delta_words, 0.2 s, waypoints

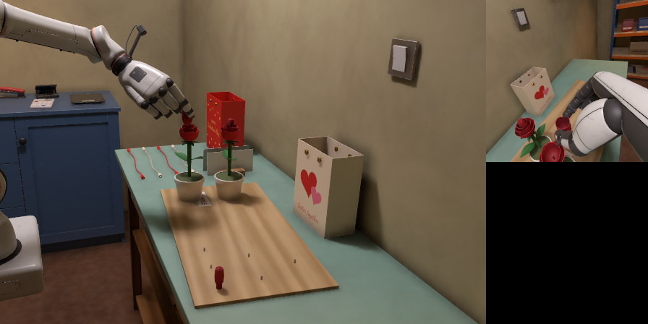R -150 313 1292, 59 72 37, 52 0 -85, 13, tips 21 42 176, 22 89 178, 9 64 89, -14 60 80, -31 59 73. Camera 611, 1 33 94, 100 -4 0

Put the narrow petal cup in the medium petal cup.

R left 1 away 12 tipaway 0 close 13t501510498i501490497m500500500r500500500l501500500
